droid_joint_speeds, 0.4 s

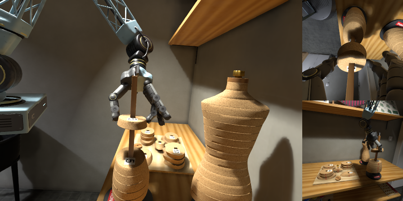R joints -4 17 -19 126 -38 49 34, 489 -251 305, -20 -52 -83, 94 -35 -1, 81, tips 0 -56 176, 30 94 176, 0 48 178, -30 103 174. Torso joints 528. Camera 329 -734 449, 40 90 -17, 92 -40 7

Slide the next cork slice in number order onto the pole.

[-0.03, 0.39, -0.04, 0.08, -0.13, -0.41, 0.31, 0.57, 0.000, 0.000, 0.000, 0.000, 0.000, 0.000, 0.000, 0.000, 0.000, 0.000, 0.000, 0.000, 0.000]
